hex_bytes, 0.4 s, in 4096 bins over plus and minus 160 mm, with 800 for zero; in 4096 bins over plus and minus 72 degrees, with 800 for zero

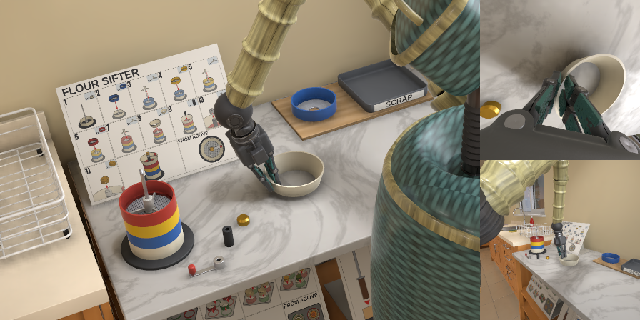R -56 1167 1535, 27 96 12, 89 -29 36, 10. Camera 1208, -6 58 81, 99 11 0

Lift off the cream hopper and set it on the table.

8058027FE8048007FFBAD
